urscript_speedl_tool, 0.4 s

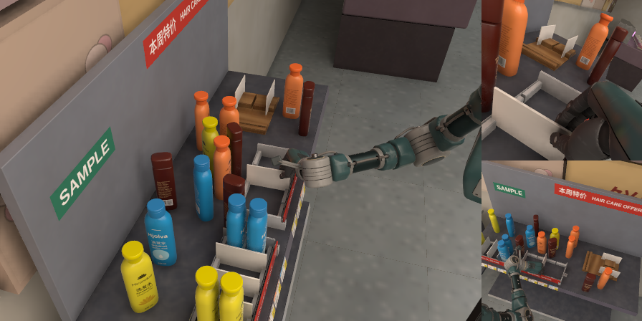R 136 898 976, -31 92 26, 9 -25 96, 0, tips 16 41 124, 20 55 126, 3 52 125, -12 49 121, -28 50 109. Base. Camera 975, 1 65 76, 100 -1 0

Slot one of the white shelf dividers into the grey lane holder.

speedl(in_tool([-0.008, -0.006, 0.019, -0.01, 0.02, 0.01]), a=5)
rq_move(255)
set_thumb([0.003, -0.036, 0.021])
set_index([0.002, 0.026, 0.018])
set_middle([-0.001, 0.009, 0.005])
set_ring([0.000, 0.000, 0.000])
set_little([0.000, 0.000, 0.000])
set_base([0.000, 0.000, 0.000])
